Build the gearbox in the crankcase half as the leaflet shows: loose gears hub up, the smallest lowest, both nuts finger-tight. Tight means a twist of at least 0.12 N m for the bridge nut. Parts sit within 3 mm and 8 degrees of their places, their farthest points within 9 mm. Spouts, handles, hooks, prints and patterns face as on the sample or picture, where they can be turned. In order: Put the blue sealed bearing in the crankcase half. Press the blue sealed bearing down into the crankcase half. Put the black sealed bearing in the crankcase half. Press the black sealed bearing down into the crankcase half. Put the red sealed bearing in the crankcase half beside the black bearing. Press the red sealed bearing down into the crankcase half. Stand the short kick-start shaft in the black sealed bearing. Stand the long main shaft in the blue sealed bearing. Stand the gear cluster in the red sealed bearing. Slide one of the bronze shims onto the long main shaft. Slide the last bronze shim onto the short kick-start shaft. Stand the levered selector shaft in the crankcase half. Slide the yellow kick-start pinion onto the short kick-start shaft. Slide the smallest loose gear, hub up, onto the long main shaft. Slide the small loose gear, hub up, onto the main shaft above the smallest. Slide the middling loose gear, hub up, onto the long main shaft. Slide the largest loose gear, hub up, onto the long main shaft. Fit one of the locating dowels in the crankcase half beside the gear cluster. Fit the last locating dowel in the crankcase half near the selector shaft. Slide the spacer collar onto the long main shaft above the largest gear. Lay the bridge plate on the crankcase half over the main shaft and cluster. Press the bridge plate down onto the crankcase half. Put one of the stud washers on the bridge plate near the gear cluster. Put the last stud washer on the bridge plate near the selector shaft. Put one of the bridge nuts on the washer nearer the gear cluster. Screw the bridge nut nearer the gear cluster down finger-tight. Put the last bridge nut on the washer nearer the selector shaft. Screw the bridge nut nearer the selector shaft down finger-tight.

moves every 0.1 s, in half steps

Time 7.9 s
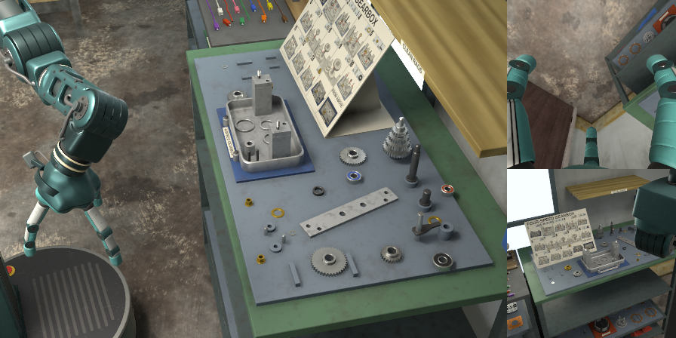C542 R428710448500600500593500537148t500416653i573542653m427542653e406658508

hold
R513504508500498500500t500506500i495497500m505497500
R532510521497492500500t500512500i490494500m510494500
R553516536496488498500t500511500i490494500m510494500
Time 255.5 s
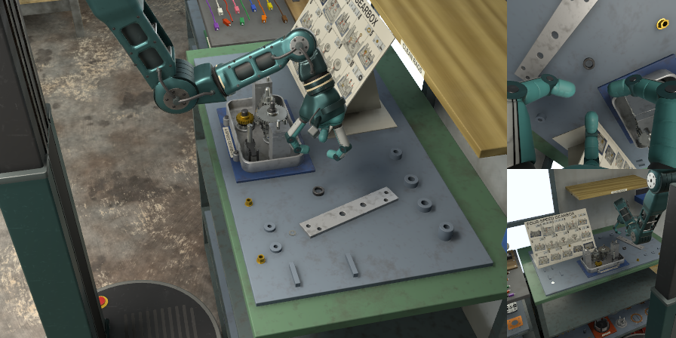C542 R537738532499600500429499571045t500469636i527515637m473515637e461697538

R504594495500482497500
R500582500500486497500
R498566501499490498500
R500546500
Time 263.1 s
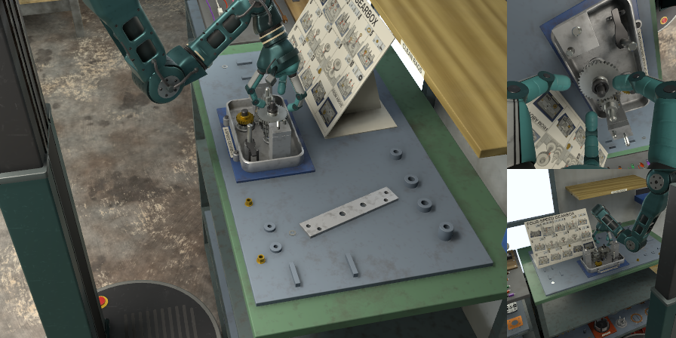C542 R516732572500600500426500568061t500462645i533519645m466519645e452699549

R554496473502510499500
R566498465503516498500t500500499
R578500458502522496500
R588502454502526496500t500499500
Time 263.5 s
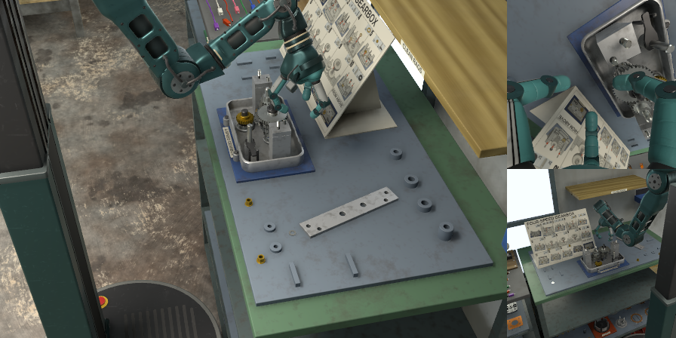C542 R530731565502600502435500576061t500462645i533519645m466519645e462696550

R593502448504530495500t500499501
R589502438504532495500
R581504431504532495500
R567504419504532495500
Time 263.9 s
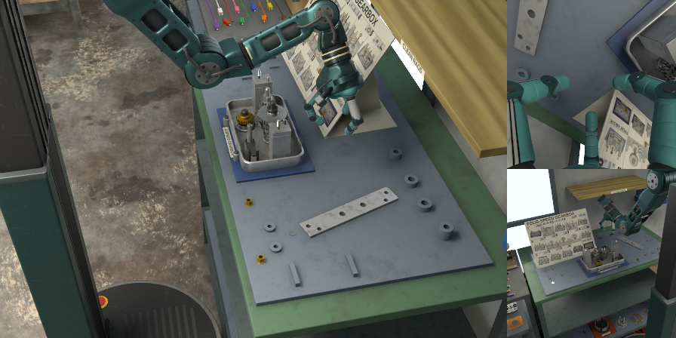C542 R548732554505600504452499588061t500460646i533519645m466519645e477688547

R549504408504534495500
R529508400505534494500
R509514397505532494500
R498534405505530496500
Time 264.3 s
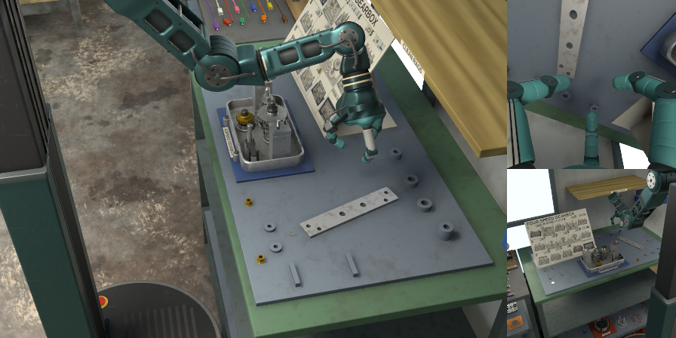C542 R557734530510599506478496598061t500460646i533519645m466519645e483685539

R495560422503526498500
R497578445503522498500
R498582470503520498500
R499570486502514499500
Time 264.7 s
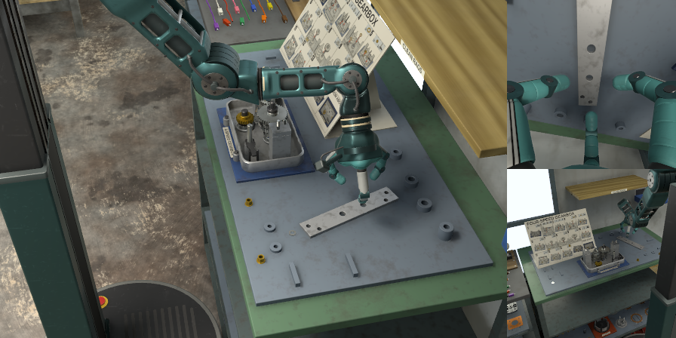C542 R557750517512599508496493600061t500460646i533519645m466519645e483685533

R498554494502510499500
R499532498
hold
hold
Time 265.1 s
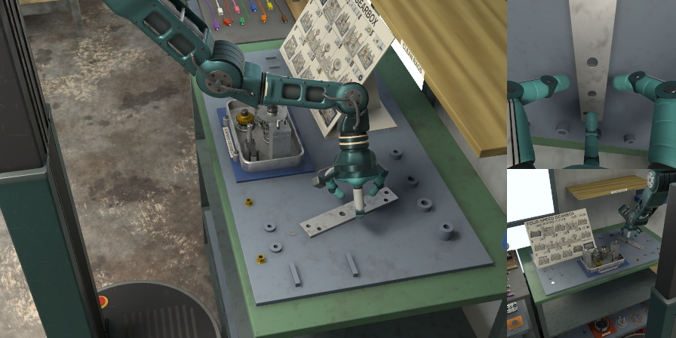C542 R557758516513599508500492600061t500460646i533519645m466519645e485683532

hold
R501504502
R501514502
R501522502
